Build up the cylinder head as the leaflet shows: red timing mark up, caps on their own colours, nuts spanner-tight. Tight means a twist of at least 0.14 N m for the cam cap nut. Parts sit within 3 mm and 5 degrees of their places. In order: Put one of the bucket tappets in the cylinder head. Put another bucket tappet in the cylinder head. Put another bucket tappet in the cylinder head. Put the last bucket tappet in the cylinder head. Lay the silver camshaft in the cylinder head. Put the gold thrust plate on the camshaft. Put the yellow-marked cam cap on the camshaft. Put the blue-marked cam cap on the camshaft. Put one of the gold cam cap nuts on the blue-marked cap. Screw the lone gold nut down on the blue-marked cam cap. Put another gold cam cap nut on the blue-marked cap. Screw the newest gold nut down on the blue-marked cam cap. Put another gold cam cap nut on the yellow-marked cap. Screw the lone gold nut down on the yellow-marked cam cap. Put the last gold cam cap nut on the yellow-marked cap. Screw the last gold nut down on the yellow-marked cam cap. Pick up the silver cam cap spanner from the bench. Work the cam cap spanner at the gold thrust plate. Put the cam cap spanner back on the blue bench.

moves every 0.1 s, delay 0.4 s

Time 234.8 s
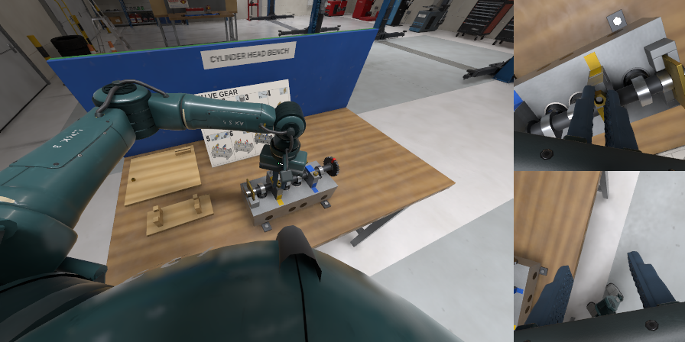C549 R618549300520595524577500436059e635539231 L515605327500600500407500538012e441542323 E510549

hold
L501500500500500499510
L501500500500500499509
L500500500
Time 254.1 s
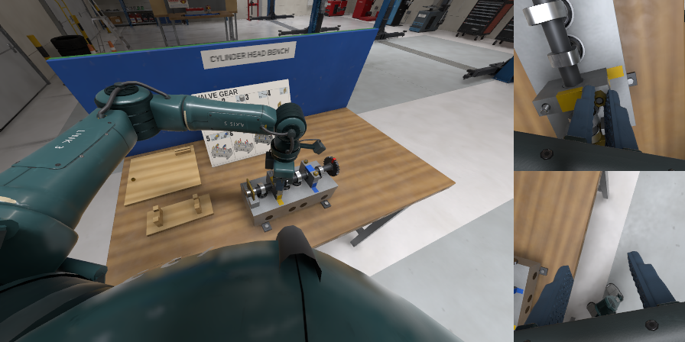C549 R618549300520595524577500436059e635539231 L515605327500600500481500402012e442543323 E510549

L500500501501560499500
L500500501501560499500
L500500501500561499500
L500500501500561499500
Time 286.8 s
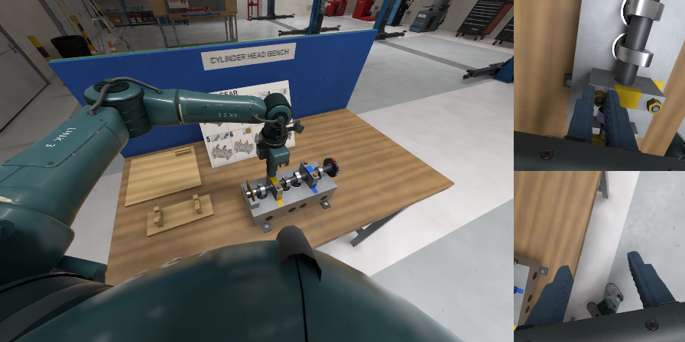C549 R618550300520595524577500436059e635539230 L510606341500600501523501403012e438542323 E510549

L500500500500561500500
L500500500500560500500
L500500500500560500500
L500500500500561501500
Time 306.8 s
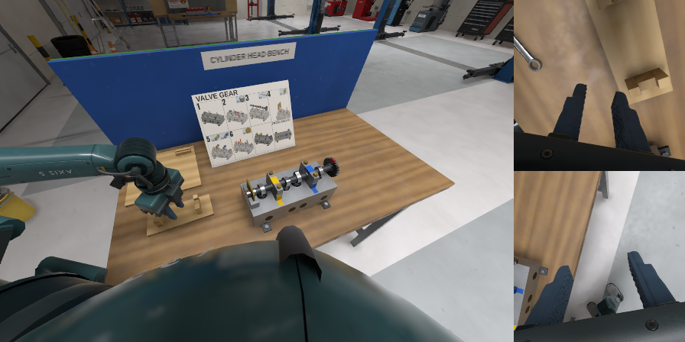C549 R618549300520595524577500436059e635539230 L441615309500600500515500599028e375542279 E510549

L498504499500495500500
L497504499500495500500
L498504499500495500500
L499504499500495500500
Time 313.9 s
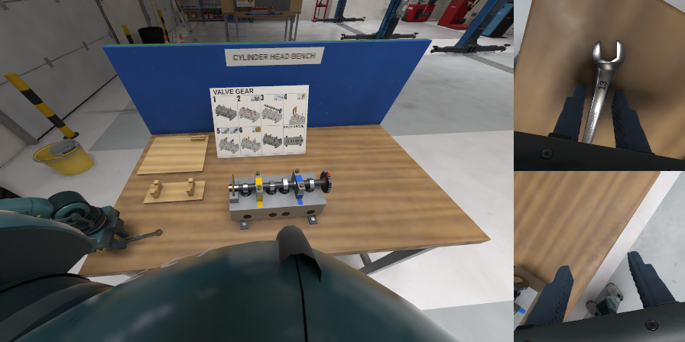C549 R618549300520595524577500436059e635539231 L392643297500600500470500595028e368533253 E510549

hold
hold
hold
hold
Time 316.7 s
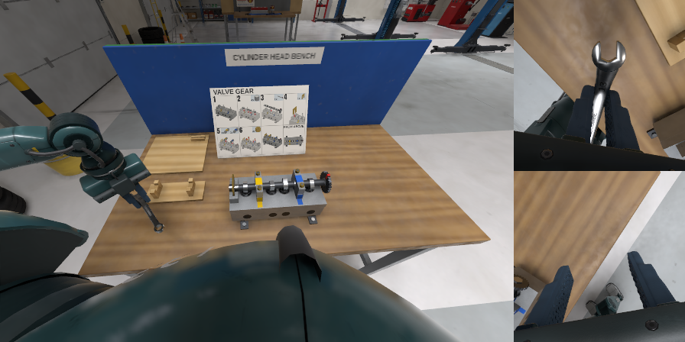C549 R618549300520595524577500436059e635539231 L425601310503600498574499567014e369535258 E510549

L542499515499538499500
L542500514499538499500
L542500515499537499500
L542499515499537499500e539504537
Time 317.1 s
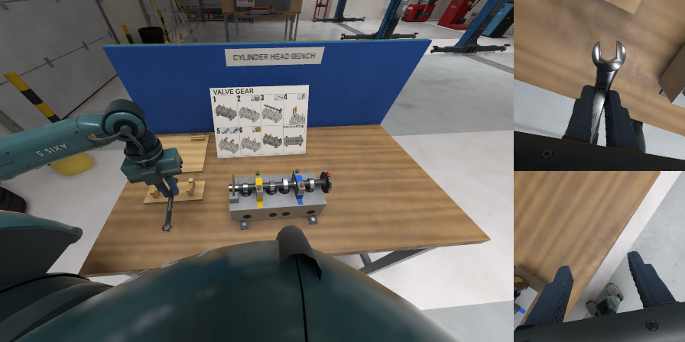C549 R618549300520595524577500436059e636539231 L443599316502600494598499519014e376550279 E510549

L543499515499537500500e540494536
L543499515500537500500e542486534
L544499516499537500500e543487530
L546499517499538500500e548483528
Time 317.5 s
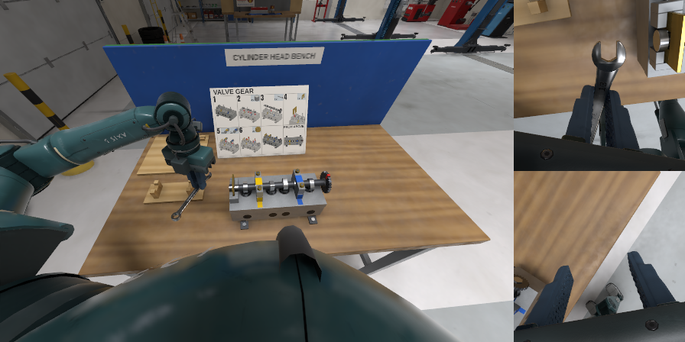C549 R618549300520595524577500436059e636539231 L463599324499600491591497459014e395558302 E510549

L548499518499538500500e551486524
L550499519500537500500e554490519
L551499519500535500500
L552500520500534500500
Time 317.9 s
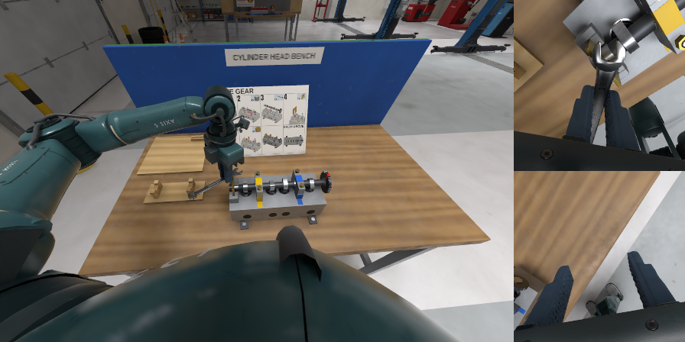C549 R618549300520595524577500436059e635539231 L479599330493599491562497422014e409554312 E510549

L549502519500529500500
L543506516501523500500
L528512510501514500500
L513517505
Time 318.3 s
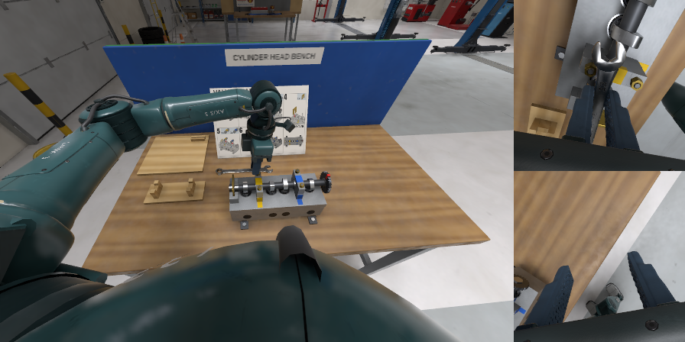C549 R618549300520595524577500436059e635539231 L500599338488599494514496401014e431549321 E510549

L504513502500501499500
hold
hold
hold
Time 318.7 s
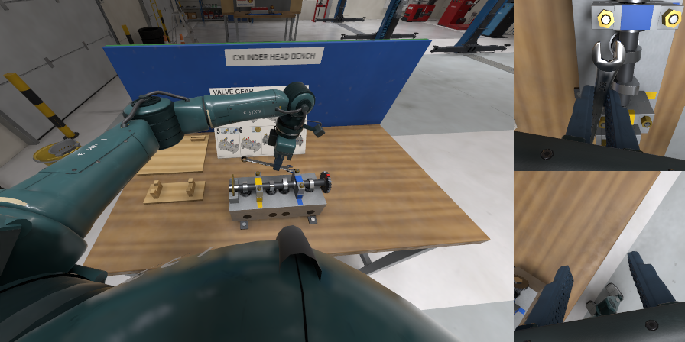C549 R618549300520595524577500436059e635539231 L515603344486599499485496401014e452549322 E510549

L500501500
L500502500501500501500
L501502500
L502500501
L503500501500499500500
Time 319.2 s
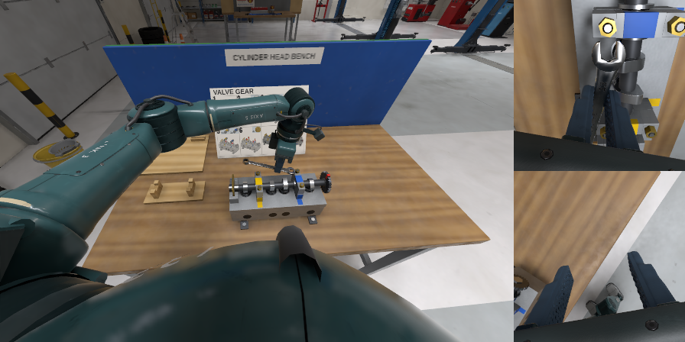C549 R618549300520595524577500436059e635539230 L515604345487599498485496401014e452550322 E510549

L503500501
L503500500
L502500498500499500500
L502499496500495500500
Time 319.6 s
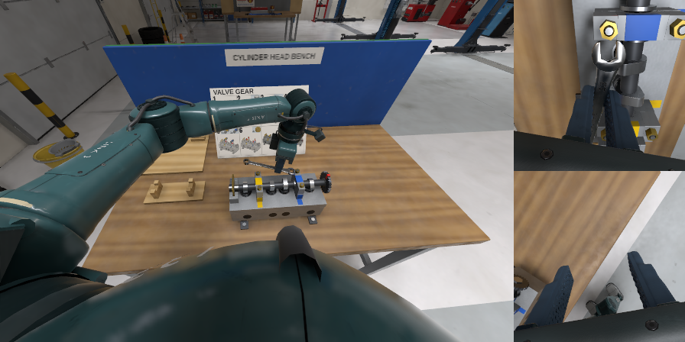C549 R618549300520595524577500436059e635539230 L516605345486599499485497401014e453550322 E510549

L501500494500491500500
L501500494500488500500
L502500494500487500500
L503499495500489500500
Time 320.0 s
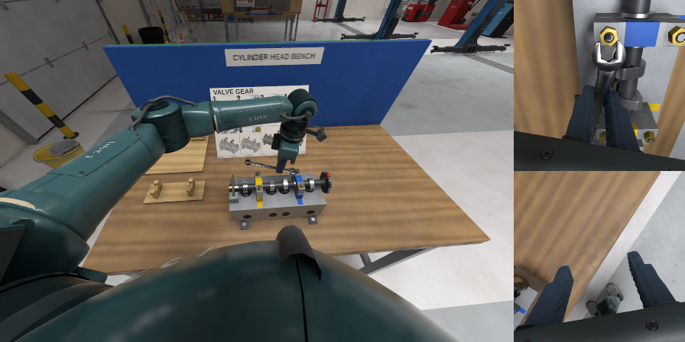C549 R618549300520595524577500436059e635539230 L517605344486599499487497401014e454550322 E510549

L504499498500492500500
L505500500499496500500
L505500502
L504500502
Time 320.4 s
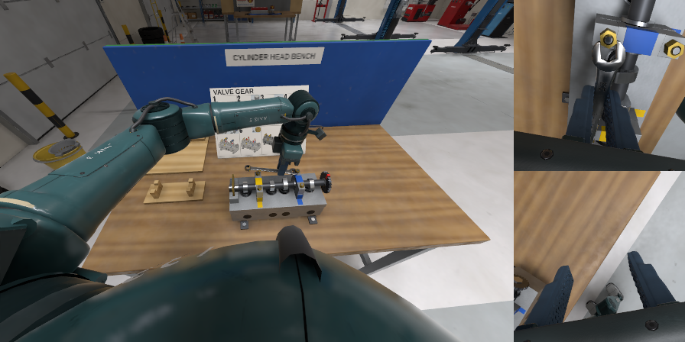C549 R618549300520595524577500436059e635539230 L518605342486599497504498400014e454551321 E510549

L502499501501500500500
hold
hold
L500500501
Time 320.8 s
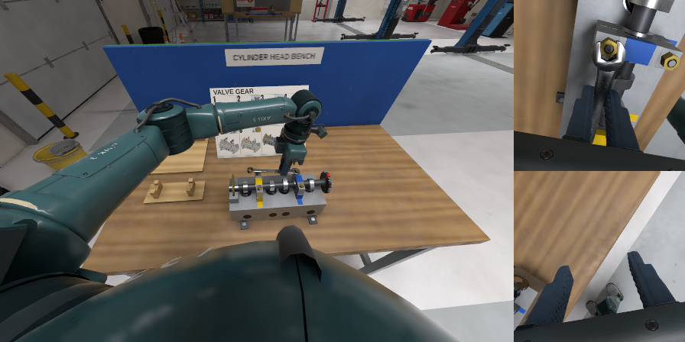C549 R618549300520595524577500436059e635539230 L520605342487599495510497401014e456551321 E510549

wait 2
L500500503500505500500
L499500505500511500500
L499500506500514500500
L500500506501514500500
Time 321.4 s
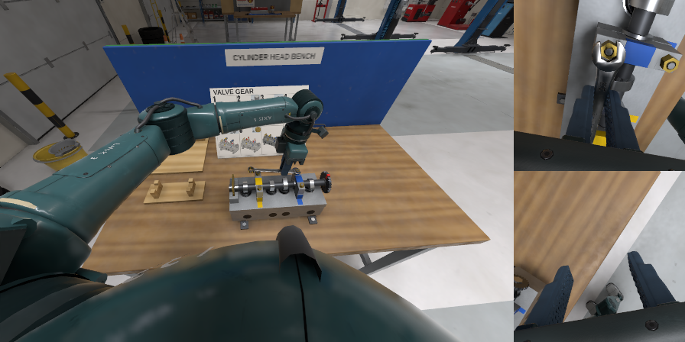C549 R618549300520595524577500436059e635539231 L520605342487599496509497400014e456551321 E510549

L500500506500514500500
L500500507500515500500
L501500507500515500500
L501500506501514500500
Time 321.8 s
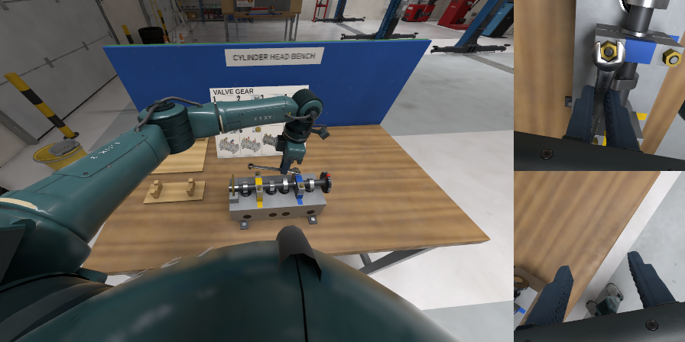C549 R618549300520595524577500436059e635539230 L520605344486599498494497400014e457550321 E510549

L501500504501509500500
L500500502
hold
L500500501500501500500
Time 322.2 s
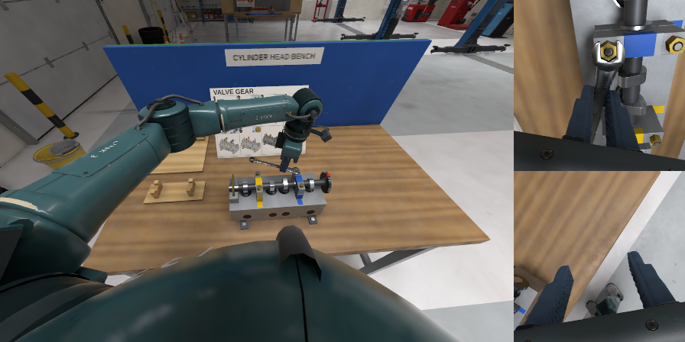C549 R618549300520595524577500436059e635539231 L520605346486599500477497403014e457549321 E510549

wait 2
L496500500500497500500
L492499498500493500500
L488494498
L489490497500496500500
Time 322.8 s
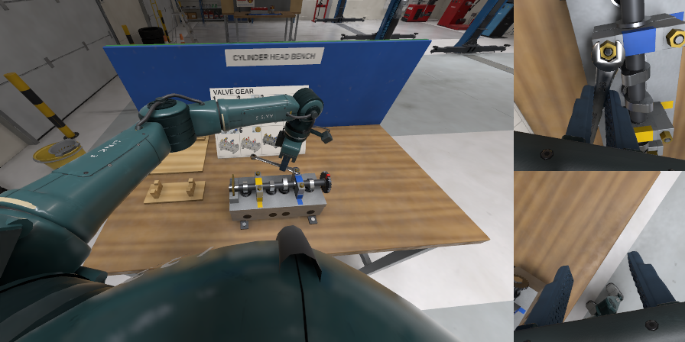C549 R618549300520595524577500436059e635539231 L520605347486599501469497405014e458549321 E510549

L494489488500496500500
L499492477500495501500
L501496471500495501500
L501499471500494500500
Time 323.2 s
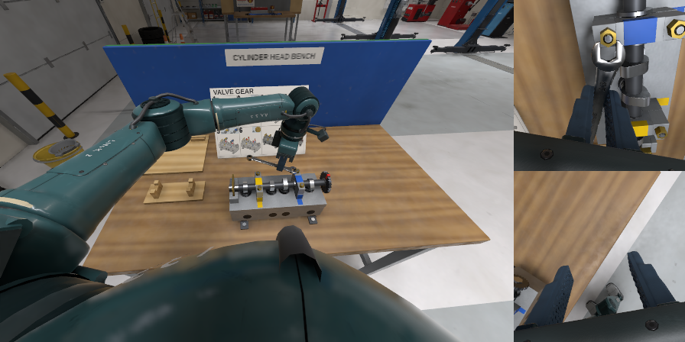C549 R618549300520595524577500436059e636539230 L517604346486599501475497403014e455549322 E510549

L501503475499495500500
L501506480499496500500
L501509488
L500510495
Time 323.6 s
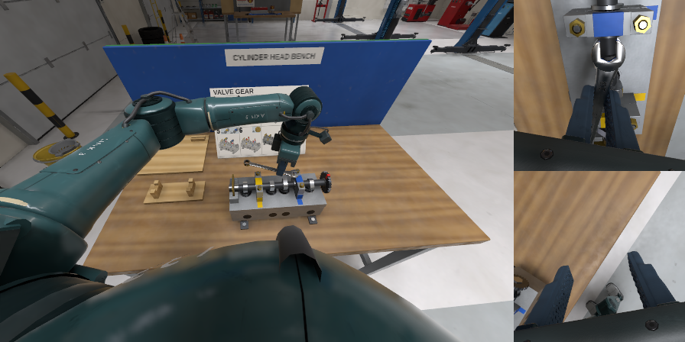C549 R618549300520595524577500436059e635539231 L516601337486599500482498402014e451548322 E510549

L500506499
L500502500
hold
hold
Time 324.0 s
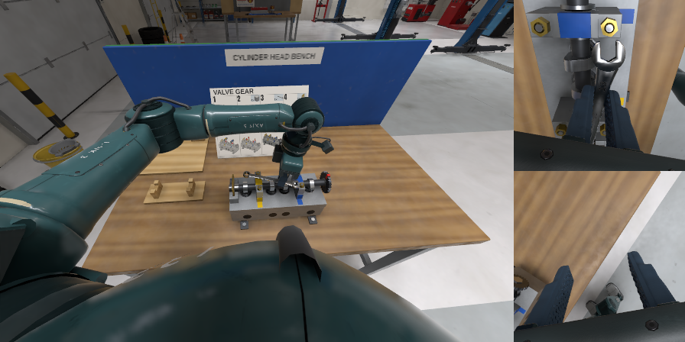C549 R618549300520595524577500436059e635539230 L517604330486599499487497401014e450550322 E510549

hold
L502500501500501500500
L503500502
L503500502
L503500500
L502500498500499500500
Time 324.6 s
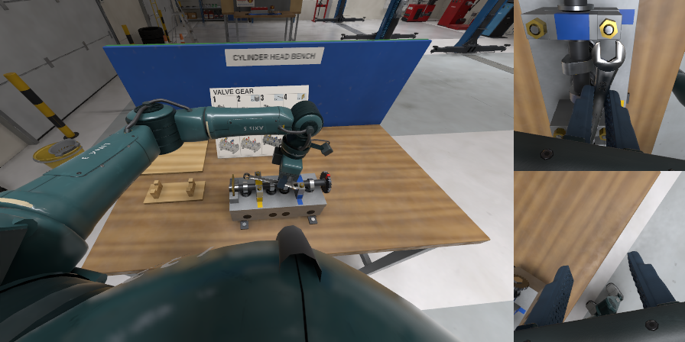C549 R618549300520595524577500436059e635539230 L517605330486599499487497401014e450551322 E510549

L502500496500495500500
L501500494500491500500
L502500494500488500500
L502500494500487500500
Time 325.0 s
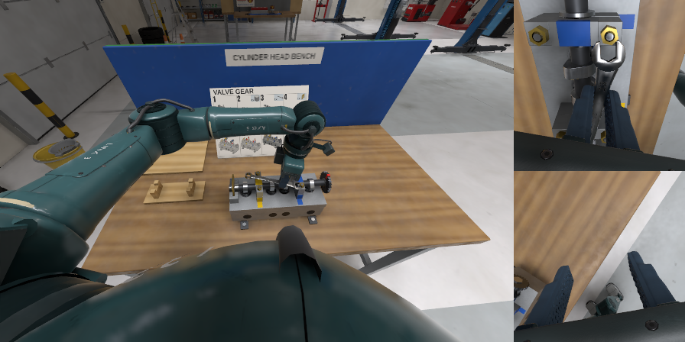C549 R618549300520595524577500436059e635539230 L518605330486599499486497401014e452551322 E510549

L503500495500489500500
L504500498500492500500
L505500500
L505499502500498500500
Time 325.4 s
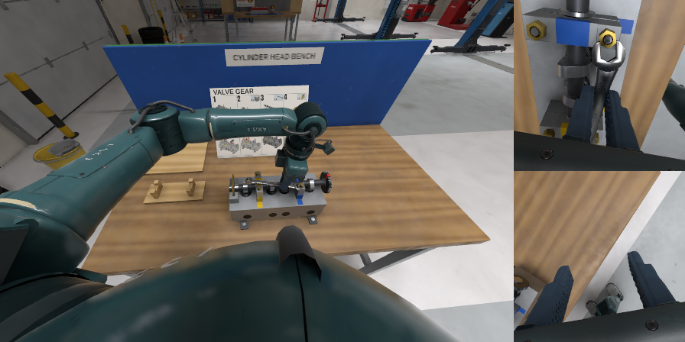C549 R618549300520595524577500436059e635539230 L519605328486599497500497400014e452552321 E510549

L504499502
L502500501500500500500
L500500501
hold
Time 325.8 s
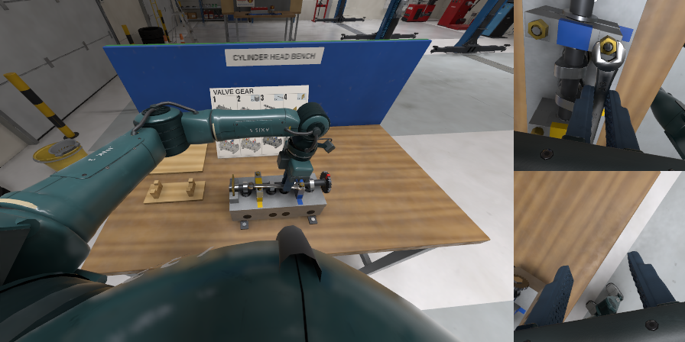C549 R618549300520595524577500436059e635539230 L521605327487599496509497400014e453552321 E510549

hold
L500500503500505500500
L500500505500511500500
L500500506500514500500
L500500507501514500500
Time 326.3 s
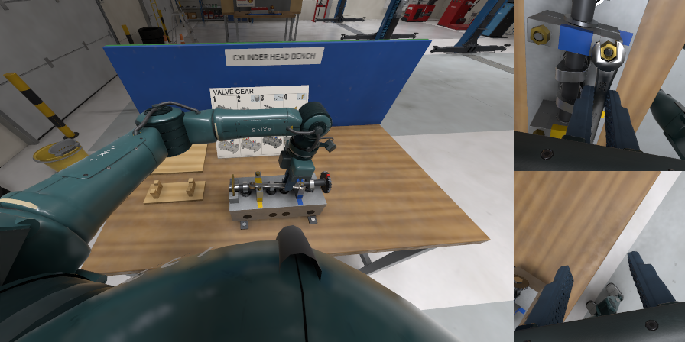C549 R618549300520595524577500436059e635539230 L521605328487599496510497401014e455552321 E510549

L500500507501515500500
L500500507500515500500
L501500507500515500500
L501500506500513500500
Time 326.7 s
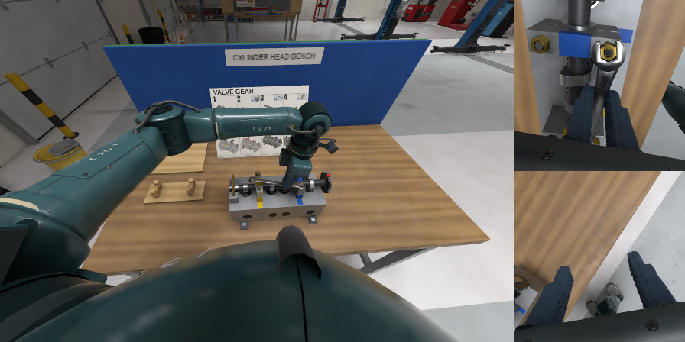C549 R618549300520595524577500436059e635539231 L521605330486599498494497400014e455552321 E510549

L501500504500509500500
L500500502
hold
hold
